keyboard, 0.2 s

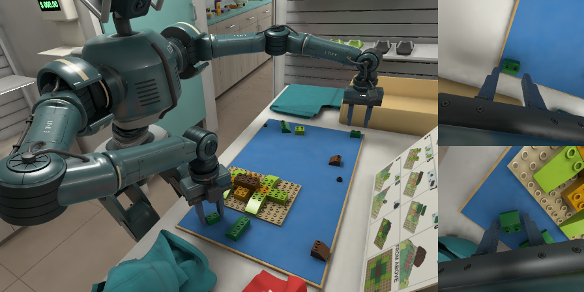R -66 511 500, 1 100 0, 88 -1 47, 40. L 427 478 844, 0 100 0, -92 0 40, 39. Base. Camera 543, -5 53 85, 100 9 0

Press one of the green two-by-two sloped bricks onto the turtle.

R> x40
